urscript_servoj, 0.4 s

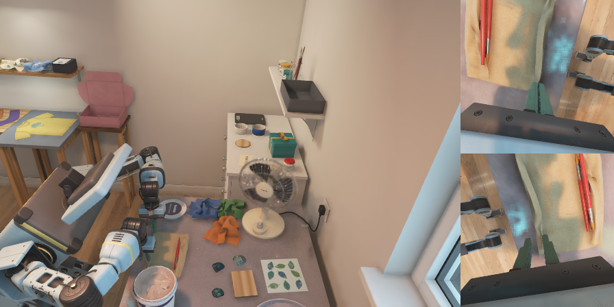R joints 153 33 -95 117 -73 77 -7, 469 -68 47, 7 18 -98, 100 0 7, 22. L joints 144 39 -87 121 -78 84 -9, 467 105 35, 7 -17 -98, -100 0 -7, 2. Torso joints 164. Base. Camera 786 -988 1129, 0 86 -52, 100 3 6
servoj([2.6758, 0.5705, -1.6659, 2.0415, -1.2808, 1.3438, -0.1232]) # right
rq_move(204) # right
servoj([2.5131, 0.6877, -1.5155, 2.1061, -1.3679, 1.4682, -0.1484]) # left
rq_move(251) # left
set_torso([0.164])
set_base([0.000, 0.000, 0.0000])

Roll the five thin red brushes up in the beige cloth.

servoj([2.6595, 0.4756, -1.6534, 1.8151, -1.2357, 1.4248, -0.2492]) # right
rq_move(255) # right
rq_move(247) # left
